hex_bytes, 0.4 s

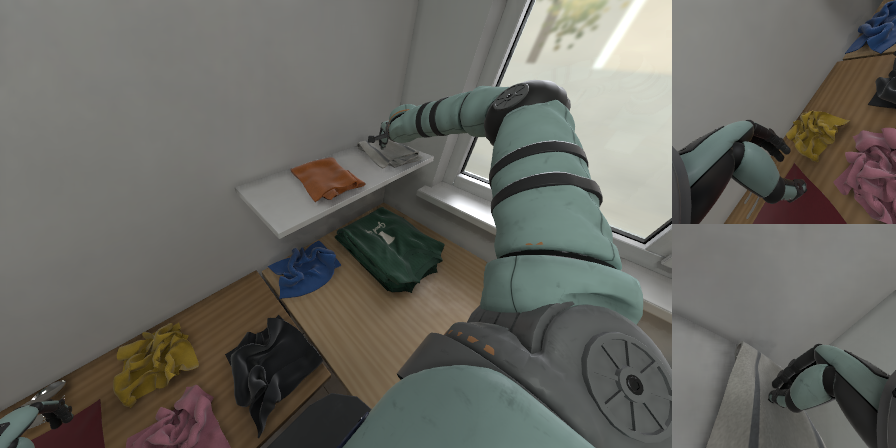R 162 293 757, -1 90 44, 0 -44 90, 2, tips 13 32 105, 18 47 106, 4 47 106. L -425 479 46, 0 100 0, 47 0 -88, 36, tips 13 -15 104, 17 -64 105, 3 -63 105. Base. Head -40 40. Camera 1532, 1 65 76, 100 -1 0

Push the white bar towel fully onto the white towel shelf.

8047BD885800800800F768008008008008008008008008008008008008008008008CE800800800800800800800800800800800800800800
